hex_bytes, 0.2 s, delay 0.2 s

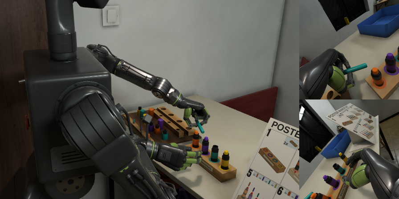R 161 559 961, 76 28 59, 61 1 -79, 32, tips 15 23 124, 23 70 126, 6 71 126, -10 40 66, -21 39 60. L 213 557 1158, 31 93 -19, -94 27 -19, 4, tips 17 -31 106, 19 -55 108, 6 -45 64, -10 -43 58, -21 -42 52. Base. Camera 1405, 1 36 93, 100 -2 0

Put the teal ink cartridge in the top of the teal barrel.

800800800800800800A9D8008008008008008008008008008008008008008008008777B677A8BF7B3999FD5800800800800800800800800800800800800800800800800800800
